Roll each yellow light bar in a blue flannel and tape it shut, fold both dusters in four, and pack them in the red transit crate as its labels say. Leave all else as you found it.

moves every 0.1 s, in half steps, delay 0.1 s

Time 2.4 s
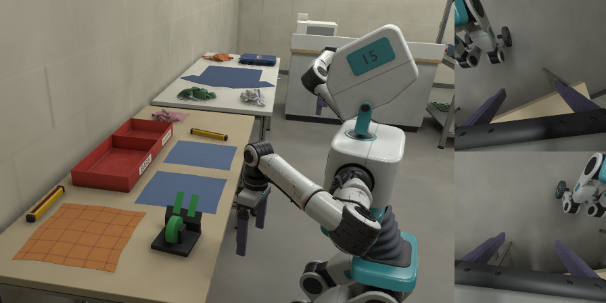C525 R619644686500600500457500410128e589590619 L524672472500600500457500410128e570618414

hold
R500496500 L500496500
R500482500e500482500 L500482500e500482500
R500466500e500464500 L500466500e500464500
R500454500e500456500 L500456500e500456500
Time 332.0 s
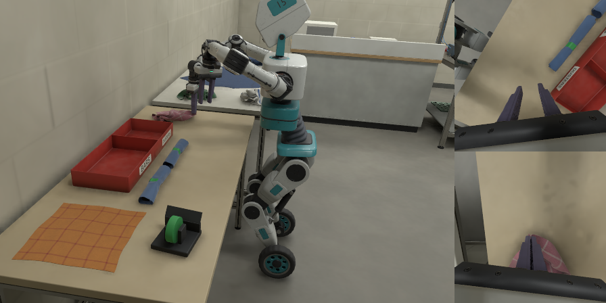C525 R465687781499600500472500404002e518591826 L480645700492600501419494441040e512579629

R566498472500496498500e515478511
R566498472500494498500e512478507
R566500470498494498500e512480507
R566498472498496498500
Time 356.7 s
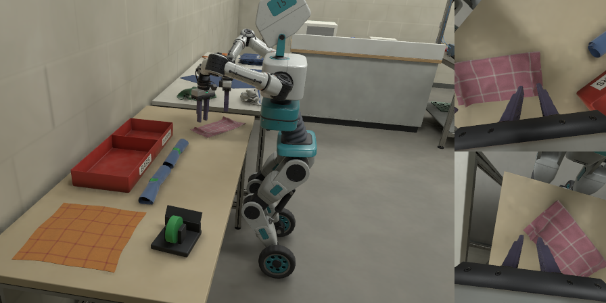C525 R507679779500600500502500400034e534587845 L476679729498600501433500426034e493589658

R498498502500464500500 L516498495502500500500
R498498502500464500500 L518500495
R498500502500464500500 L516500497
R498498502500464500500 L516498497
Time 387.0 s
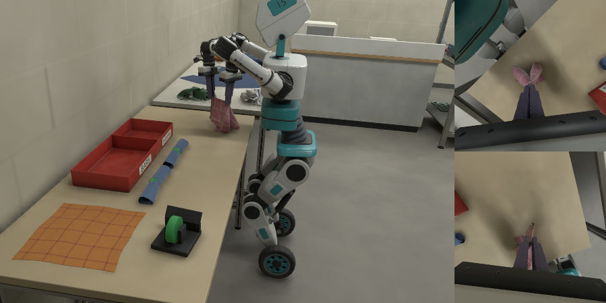C525 R486657757511599490567500574009e519590827 L508657737493600506433500425002e501573660

hold
hold
hold
hold
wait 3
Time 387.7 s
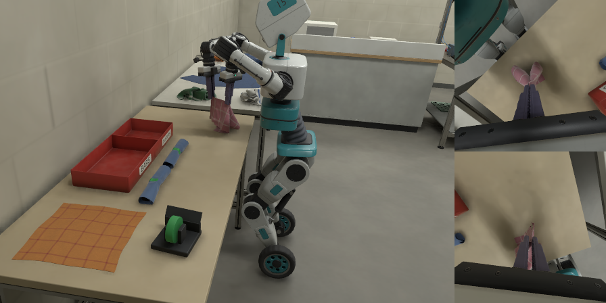C525 R486657757511599490567500574009e519590827 L508657737493600506433500426002e501573661

hold
R502476494 L502480494
R503454486 L503458486
R505446484 L505450484
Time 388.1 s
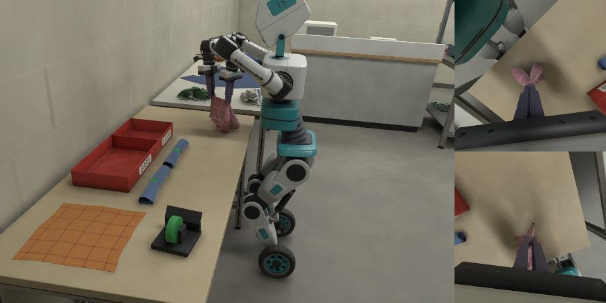C525 R487652756511599490567500574009e519588826 L508652735493600506433500426002e502571658

R503450486e505470484 L503456486
R497464490e503476486 L495468490
R488478495e497492488 L490482495
R476502503e494506492 L476502503
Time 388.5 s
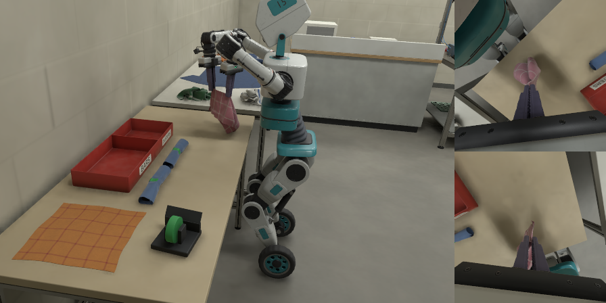C525 R486644754511599491567500574009e519584823 L508645733493600506433500426002e504570655

R467522512 L467522512
R465532518 L465532518
R465534520500500502500 L465534520
R467536520 L467536520
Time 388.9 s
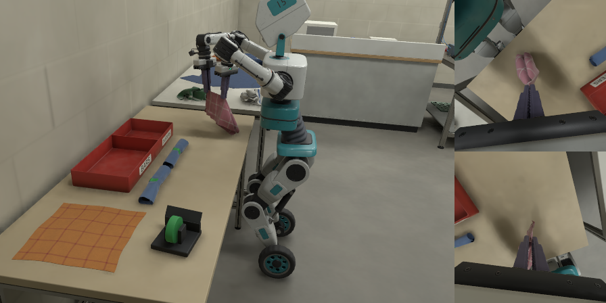C525 R479650757511599491567500574009e518588823 L500651736494600506433500426002e500574658

R467536522 L467536522e487514523
R467536524 L465536524
R465536524 L465534524
R465536522 L467536522
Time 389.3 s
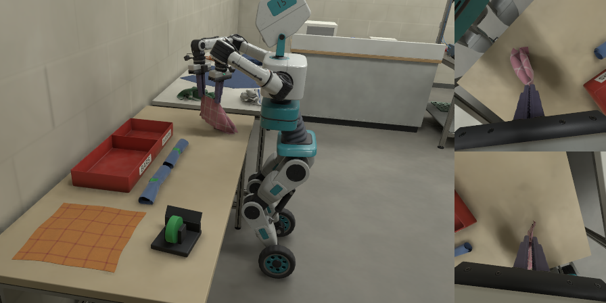C525 R471658762510599490567500574009e516593823 L493659742494600506433500425002e497578664

R467536522e492516494 L467536522
R467536522e494514494 L467536524
R467536522 L467534524
R467534522 L467534522
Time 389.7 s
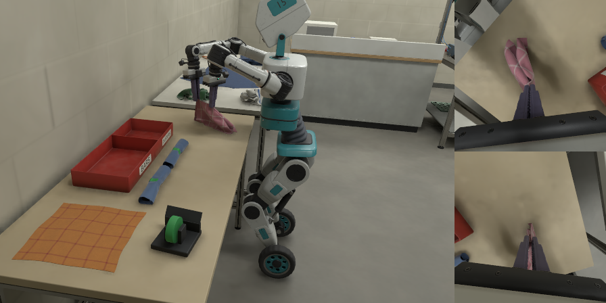C525 R464666767510599490567500574009e514598822 L486667747494600506433500425002e494583670

R467534524 L467532522
R467532524 L467532524
R467530524 L467530524e494518528
R467528524 L467528524
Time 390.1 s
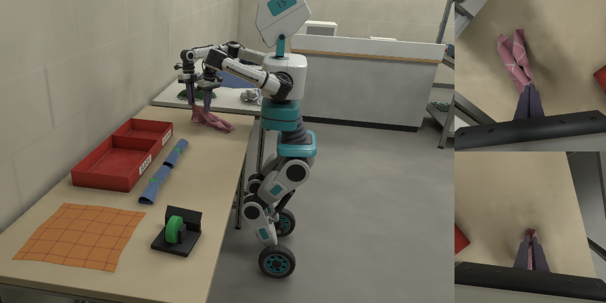C525 R457673772511599490567500574009e512603820 L478674752494600506433500425002e492588676

R467526524 L468526526
R468524526 L468526526
R468524526 L468524526
R468524526 L468524526
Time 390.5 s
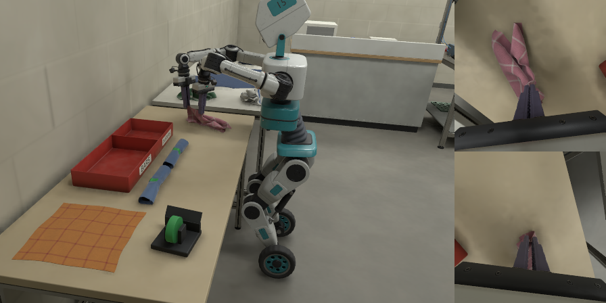C525 R450679778511599490567500574009e510607816 L471680758494600506433500426002e490594683

R467524524 L468524526
R465524524 L467524524
R469522524 L471522522
R483514515 L483512515
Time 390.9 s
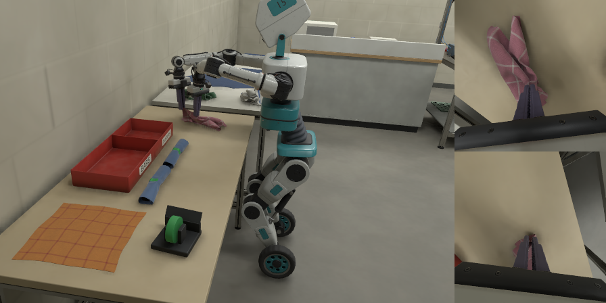C525 R442684784511599490567500574009e508613809 L464685763494600506433500426002e490600689

hold
R498500500
hold
hold
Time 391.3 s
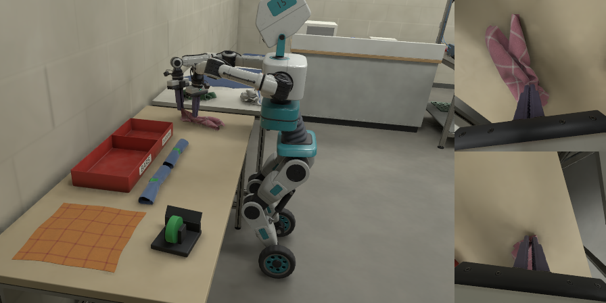C525 R442684784510599490567500574009e508613808 L463685764493600506433500425002e490601690

hold
L500500500500500500510
L498502500500500500509
hold
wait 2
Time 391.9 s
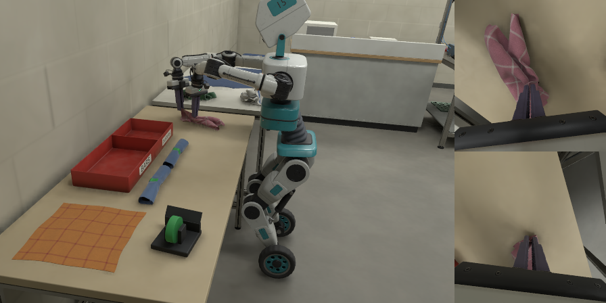C525 R442684784510599491567500574009e508613808 L463686764493600506433500425012e490601690

hold
L502500500500500500511
hold
hold
